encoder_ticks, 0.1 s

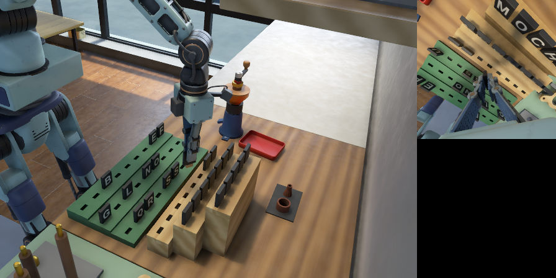R joints 13 44 20 93 -19 47 -38, 567 17 163, 0 0 -100, 80 -60 0, 8. Torso joints 428. Base. Camera 868 -623 714, -30 76 -58, 91 42 7
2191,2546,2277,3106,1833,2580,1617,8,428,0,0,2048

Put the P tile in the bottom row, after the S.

2196,2582,2342,3074,1769,2600,1407,0,428,0,0,2048
